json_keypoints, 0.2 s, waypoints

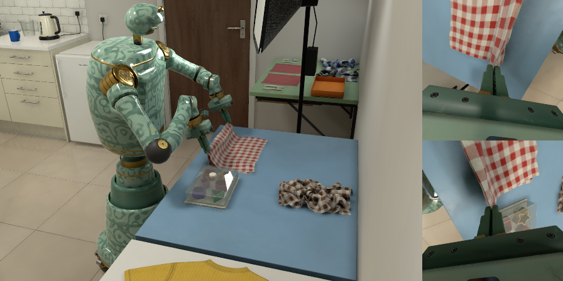R 390 -127 871, 38 -4 -92, 92 -11 38, 2. L 429 195 871, 39 -5 -92, -91 11 -39, 2. Base. Camera 717 -1627 1638, -18 89 -43, 98 19 -2
{"right": {"points": [344.5, -122.3, 981.5, 379.9, -125.9, 866.4, 400.3, -128.3, 874.9]}, "left": {"points": [381.7, 200.5, 980.8, 418.5, 196.2, 866.1, 438.9, 193.6, 875.0]}, "base": [0.0, 0.0, 0.000]}

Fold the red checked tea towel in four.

{"right": {"points": [329.2, -120.0, 965.0, 362.5, -123.4, 849.2, 383.3, -125.8, 857.4]}, "left": {"points": [366.5, 202.7, 963.3, 401.1, 198.7, 847.9, 421.9, 196.1, 856.4]}}
